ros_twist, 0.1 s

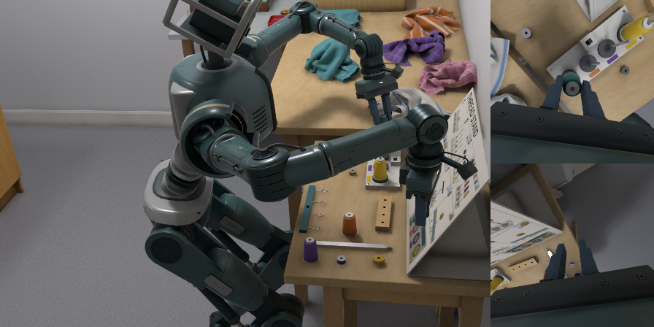R 478 -419 203, 1 0 -100, -33 -94 -1, 22. L 453 176 110, 17 -25 -95, -84 -54 -1, 30. Base. Camera 290 -1539 1021, -12 85 -52, 99 8 -9

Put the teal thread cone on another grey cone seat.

right_twist: {linear: {x: 0.000, y: 0.000, z: 0.000}, angular: {x: 0.00, y: 0.00, z: 0.00}}
right_gripper: {position: 0.022}
left_twist: {linear: {x: 0.004, y: -0.004, z: -0.092}, angular: {x: 0.00, y: 0.00, z: 0.00}}
left_gripper: {position: 0.022}
cmd_vel: {linear: {x: 0.000, y: 0.000}, angular: {z: 0.00}}
